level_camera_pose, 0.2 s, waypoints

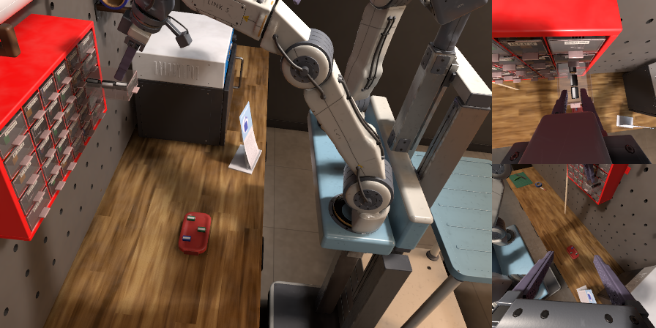R 139 353 1106, -45 73 -52, -75 1 66, 80. L -227 445 785, -45 88 14, 6 -12 99, 24. Camera 1129, 7 66 75, 99 -10 0
R535588526455573448425501566080 L443611446455588514506488599024

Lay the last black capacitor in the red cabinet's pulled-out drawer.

L451600446455589508506495600024
